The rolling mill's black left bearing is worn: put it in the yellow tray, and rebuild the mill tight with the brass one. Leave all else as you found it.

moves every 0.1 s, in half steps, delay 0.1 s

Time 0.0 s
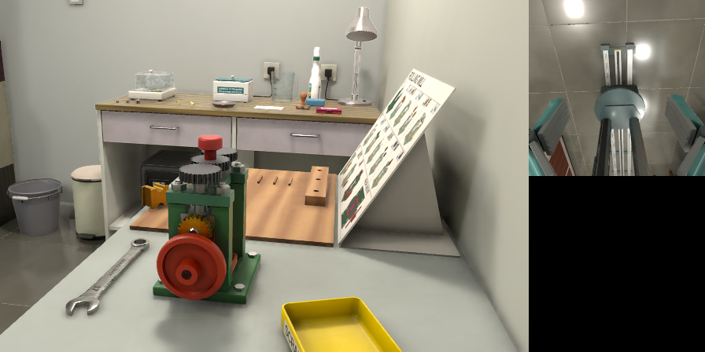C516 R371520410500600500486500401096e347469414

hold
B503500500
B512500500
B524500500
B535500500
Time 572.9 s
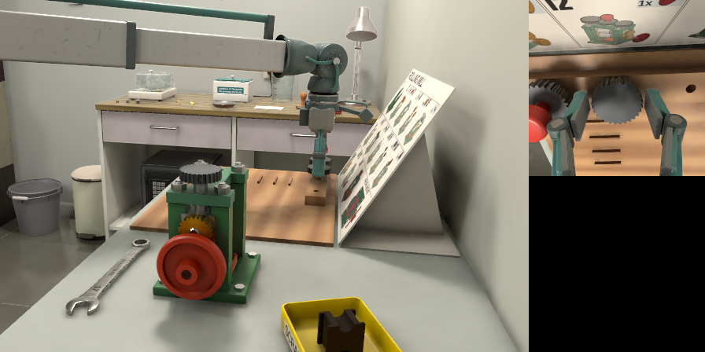C516 R525569510500600500485500401058e502510501

R500500500500500500460
R500500500500500500460
R500500500500500500490
R500500500500500500490
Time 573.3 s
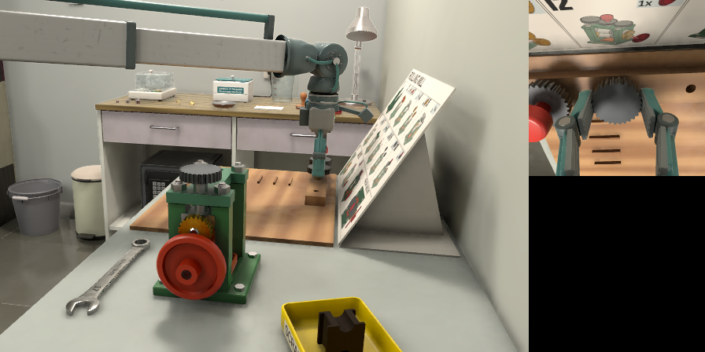C516 R525569510500600500485500401048e502510501

R500500500500500500490
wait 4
R500484500
R500464500
R500442500
R500426498
R497418493500494500500
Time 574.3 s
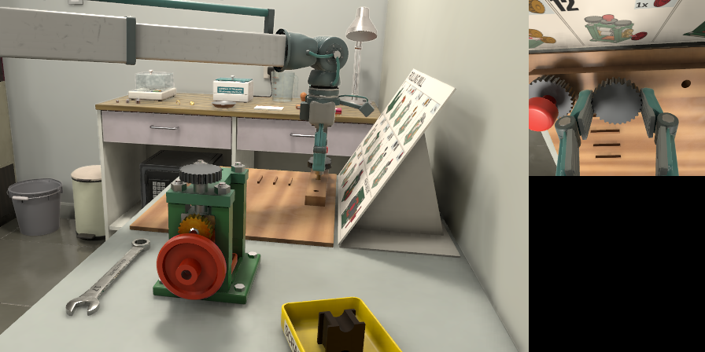C516 R526564510500600500485500401048e502506501

R490418482500482500500
R474428452500456500500
R459444422500428500500
R447456396500404500500
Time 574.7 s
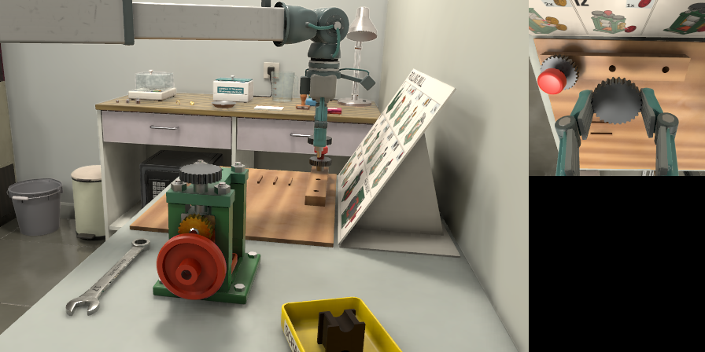C516 R524551507500600500495500400048e501494498

R441464385500392500500
R438468380500388500500
R436468380500386500500
R436466380498386500500
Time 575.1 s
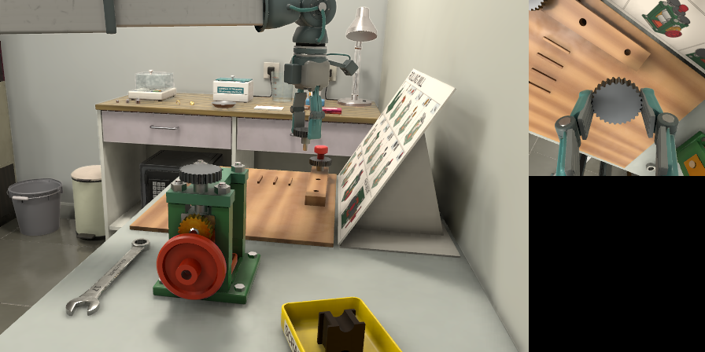C516 R514544488500600500553500415048e490488481

R438466380498386500500
R438468382498386500500
R438470380500386500500
R438468380500384500500
